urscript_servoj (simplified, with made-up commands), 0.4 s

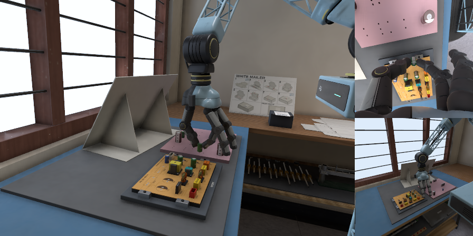R joints 28 52 54 129 -68 43 -93, 510 138 92, -7 -1 -100, -98 19 7, 10, tips 0 -18 175, 30 95 176, 0 15 177, -30 95 176. Torso joints 597. Base. Camera 346 827 330, 33 -92 -23, -94 -35 6
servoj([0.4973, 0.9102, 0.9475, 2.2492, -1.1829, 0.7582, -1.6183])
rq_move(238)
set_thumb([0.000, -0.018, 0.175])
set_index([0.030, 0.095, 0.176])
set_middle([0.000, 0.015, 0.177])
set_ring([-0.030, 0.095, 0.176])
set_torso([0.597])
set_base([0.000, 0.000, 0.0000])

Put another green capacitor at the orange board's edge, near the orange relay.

servoj([0.4441, 0.9732, 0.9666, 2.2171, -1.2223, 0.7913, -1.7798])
rq_move(255)
set_thumb([0.000, -0.009, 0.172])
set_middle([0.000, 0.003, 0.172])
set_torso([0.598])
set_base([0.000, 0.000, 0.0004])
